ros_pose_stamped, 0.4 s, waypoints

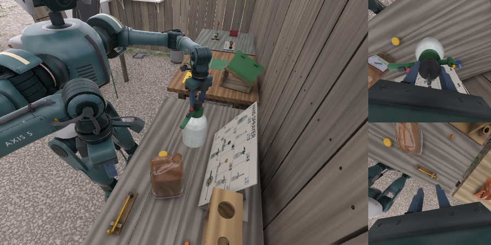R 359 -333 339, -1 0 -100, 64 -77 -1, 31. L 498 116 256, 0 -1 -100, 64 77 0, 47. Base. Camera 594 -553 746, -16 72 -68, 97 25 3
right_pose: {position: {x: 0.3587, y: -0.3334, z: 0.3386}, orientation: {x: -0.940, y: -0.341, z: 0.003, w: 0.003}}
right_gripper: {position: 0.0309}
left_pose: {position: {x: 0.4981, y: 0.1157, z: 0.2559}, orientation: {x: 0.340, y: 0.940, z: -0.002, w: 0.002}}
left_gripper: {position: 0.0469}
base: {forward: 0.0000, left: 0.0000, turn_left: 0.000}

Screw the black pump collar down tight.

right_pose: {position: {x: 0.3606, y: -0.3333, z: 0.3382}, orientation: {x: -0.940, y: -0.341, z: 0.004, w: 0.003}}
left_pose: {position: {x: 0.4980, y: 0.1170, z: 0.2391}, orientation: {x: 0.453, y: 0.892, z: -0.001, w: -0.005}}
left_gripper: {position: 0.0369}
base: {forward: 0.0001, left: 0.0000, turn_left: 0.000}
